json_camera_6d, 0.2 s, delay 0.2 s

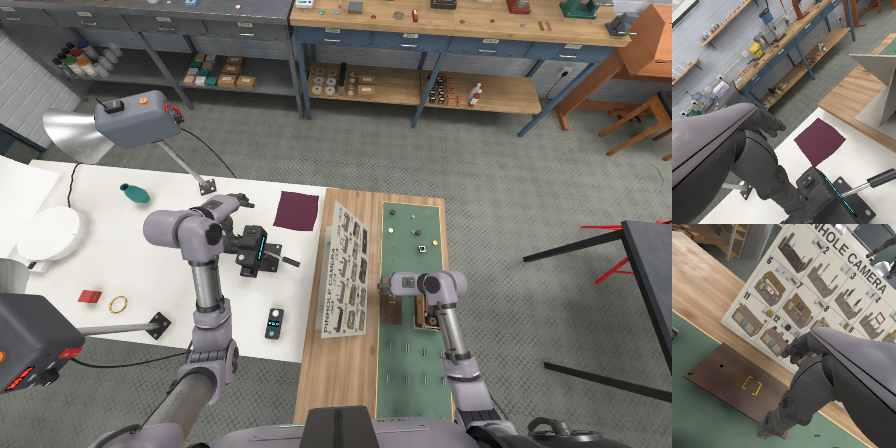R 216 245 816, -1 36 93, -100 -9 2, 91, tips 15 -6 124, 25 99 125, 5 100 125, -11 40 66, -27 38 60. L -286 -9 669, 0 36 93, -29 89 -34, 96, tips 15 12 123, 26 -105 124, 5 -106 125, -16 -106 122, -40 -102 103. Base. Head -3 69. Camera 939, 0 -36 -93
{"right": {"position": [0.216, 0.245, 0.816], "rotation": [-0.090, 0.927, -0.364, -0.996, -0.087, 0.023], "gripper": 0.091, "thumb": [0.015, -0.006, 0.124], "index": [0.025, 0.099, 0.125], "middle": [0.005, 0.100, 0.125], "ring": [-0.011, 0.040, 0.066], "little": [-0.027, 0.038, 0.060]}, "left": {"position": [-0.286, -0.009, 0.669], "rotation": [0.956, 0.275, -0.105, -0.295, 0.892, -0.344], "gripper": 0.096, "thumb": [0.015, 0.012, 0.123], "index": [0.026, -0.105, 0.124], "middle": [0.005, -0.106, 0.125], "ring": [-0.016, -0.106, 0.122], "little": [-0.040, -0.102, 0.103]}, "base": [0.000, 0.000, 0.000], "head": [-0.050, 1.200]}

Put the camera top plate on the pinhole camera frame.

{"right": {"position": [0.216, 0.254, 0.841], "rotation": [-0.094, 0.928, -0.359, -0.996, -0.091, 0.023], "gripper": 0.091, "thumb": [0.015, -0.006, 0.124], "index": [0.025, 0.099, 0.126], "middle": [0.005, 0.100, 0.125], "ring": [-0.011, 0.040, 0.065], "little": [-0.027, 0.038, 0.059]}, "left": {"position": [-0.285, -0.009, 0.669], "rotation": [0.956, 0.275, -0.105, -0.295, 0.892, -0.343], "gripper": 0.096, "thumb": [0.015, 0.012, 0.123], "index": [0.026, -0.105, 0.124], "middle": [0.005, -0.106, 0.125], "ring": [-0.016, -0.106, 0.122], "little": [-0.040, -0.102, 0.103]}, "base": [0.000, 0.000, 0.000], "head": [-0.050, 1.200]}
